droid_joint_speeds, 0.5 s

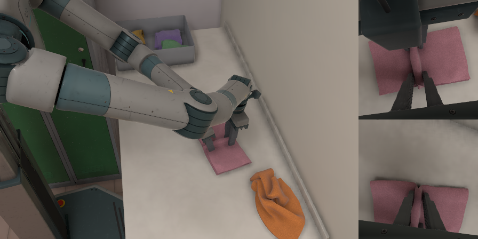R joints 65 13 -98 55 77 -67 -136, 678 -111 19, -3 -1 -100, 4 -100 0, 23. L joints 44 -3 -75 69 27 -82 71, 595 -115 21, 27 1 -96, 4 -100 0, 23. Torso joints 936. Base. Camera 257 -855 1029, 20 65 -73, 95 -30 -1

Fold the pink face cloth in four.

[0.00, 0.00, 0.00, 0.01, 0.00, 0.00, 0.01, 0.94, 0.00, 0.00, 0.00, 0.00, 0.00, 0.00, 0.00, 0.93, 0.000, 0.000, 0.000, 0.000]
